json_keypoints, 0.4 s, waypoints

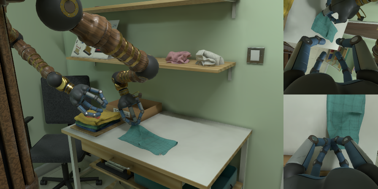R 662 -24 61, 1 -41 -91, -71 64 -30, 4, tips 0 -12 175, 10 0 174, 1 12 174, -12 -1 174. L 473 56 197, 47 -67 -57, 81 7 58, 54, tips 0 37 179, 37 0 179, 0 -37 179, -37 0 179. Base. Camera -358 -874 617, 76 59 -28, 61 -79 -4
{"right": {"points": [661.4, 25.4, 170.6, 670.7, -31.9, 64.9, 653.6, -16.3, 57.7], "thumb": [0.0, -11.7, 174.9], "index": [10.1, -0.5, 174.3], "middle": [1.5, 12.2, 174.3], "ring": [-12.3, -1.2, 174.5]}, "left": {"points": [417.4, 136.7, 265.9, 503.7, 58.6, 218.5, 443.3, 53.2, 175.7], "thumb": [0.0, 36.9, 179.2], "index": [37.0, -0.1, 178.9], "middle": [-0.2, -37.0, 178.9], "ring": [-37.0, 0.0, 179.1]}, "base": [0.0, 0.0, 0.000]}

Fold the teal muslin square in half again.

{"right": {"points": [655.2, 6.8, 200.7, 662.7, -42.6, 91.1, 648.6, -29.4, 86.0], "thumb": [0.0, -3.0, 170.3], "index": [-4.7, 0.5, 165.8], "middle": [-0.5, -1.7, 166.4], "ring": [1.8, -0.1, 165.7]}, "left": {"points": [417.5, 137.1, 265.3, 503.9, 58.9, 218.5, 443.2, 53.2, 175.5], "thumb": [0.0, 36.5, 179.3], "index": [35.5, -0.1, 178.9], "middle": [-0.2, -37.6, 178.8], "ring": [-35.5, 0.0, 179.0]}, "base": [0.0, 0.3, 0.000]}
